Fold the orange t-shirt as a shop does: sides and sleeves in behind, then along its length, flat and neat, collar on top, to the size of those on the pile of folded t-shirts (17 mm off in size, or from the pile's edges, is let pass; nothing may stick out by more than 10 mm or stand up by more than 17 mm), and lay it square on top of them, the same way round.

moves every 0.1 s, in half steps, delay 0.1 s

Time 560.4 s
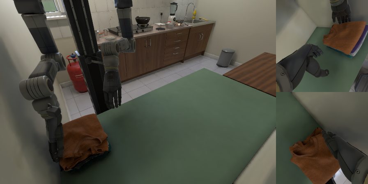C538 R436614324548582531451555433030t555604574i527644597m504653601r483645598l460621588e394567399 L468600363500600500493500600064t515493624i521414625m504414625r487414622l473411609e484567464

R505498507i501501499
R507498507i501500500m500499501
R507500507i501500499m500499501
R507500507i500501498m500498503
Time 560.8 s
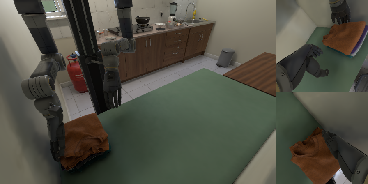C538 R438614325548582531451555433030t555604574i527644596m504654601r483645598l460621588e394567399 L468600363500600500493500600064t515493624i521414625m504414625r487414622l473411609e484567464

R505498507i500501499
R505498507i499499501
hold
hold
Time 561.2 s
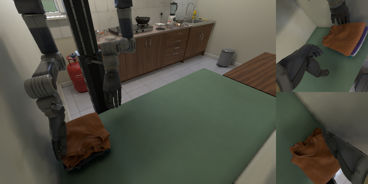C538 R439614326548582531451555432030t555604574i527644596m504653602r483645598l460621588e394567399 L468600363500600500493500600064t515493624i521414625m504414625r487414622l473411609e484567464

R503498503m501499501l500499500
hold
R500500503l500503497
hold
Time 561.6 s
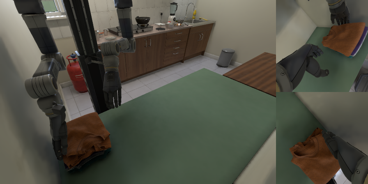C538 R439614326548582531451555432029t555604574i527643596m505653603r483645598l461618591e394567399 L468600363500600500493500600064t515493624i521414625m504414625r487414622l473411609e484567464

hold
Rl500500499
Rm499500500
R500498503
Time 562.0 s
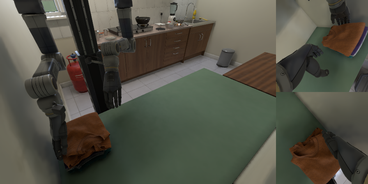C538 R439614326548582531451555432029t555604574i527643596m505653603r483645598l461621588e394567399 L468600363500600500493500600064t515493624i521414625m504414625r487414622l473411609e484567464

R502498504l499503496
Rm500500499
R503498503l499503496
R504498504
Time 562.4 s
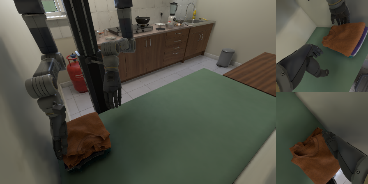C538 R439614326548582531451555433030t555604574i527644596m504653602r483645598l461621588e394567399 L468600363500600500493500600064t515493624i521414625m504414625r487414622l473411609e484567464

hold
R502500504m500501500
R502500504m500501500
Rm500499501
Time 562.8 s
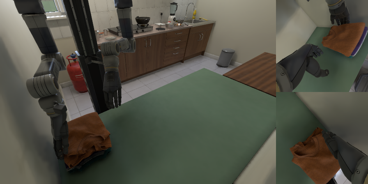C538 R440614326548582531451555433030t555604574i527644596m504654600r483645598l461620588e394567399 L468600363500600500493500600064t515493624i521414625m504414625r487414622l473411609e484567464

hold
R499498501
R496496499m500499502
R493492496i500500501m500500501
R490488496m500500501
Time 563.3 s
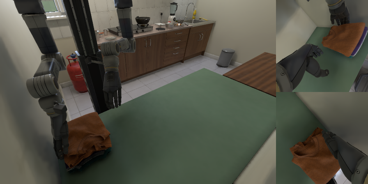C538 R440614326548582532451555433030t555604574i527644596m504653601r483645598l461620588e394567399 L468600363500600500493500600064t515493624i521414625m504414625r487414622l473411609e484567464

R491482498
R496476499i500501499
R499468501i500501498m500500499
R497462503m500501499
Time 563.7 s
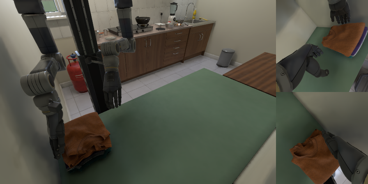C538 R438610325548582531451555433030t555604574i527644597m504654602r483645598l461620588e394567399 L468600363500600500493500600064t515493624i521414625m504414625r487414622l473411609e484567464

R498456509m500500499
R498454511i500501498
R499458513i500501498
R499466513
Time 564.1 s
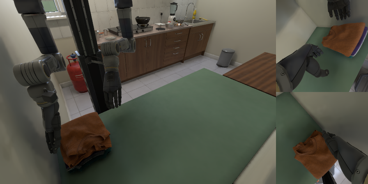C538 R437601326548582531451555433029t555604574i526642599m504653602r483645598l461621588e395567398 L468600363500600500493500600064t515493624i521414625m504414625r487414622l473411609e484567464

R501478508
hold
hold
hold
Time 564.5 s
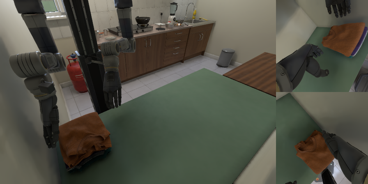C538 R438596328548582531451555433028t555604574i526641600m504653601r483645598l461621588e395567397 L468600363500600500493500600064t515493624i521414625m504414625r487414622l473411609e484567464

Rt502499500i500502497l500500499
Rt516486508i499495505m500496505r500499501
Rt523459526i497483515m500483514r501492508l501500499
Rt506430542i496477518m500470519r503483514l504496504
Rt465413542i497477514m500466516r504472519l507493507
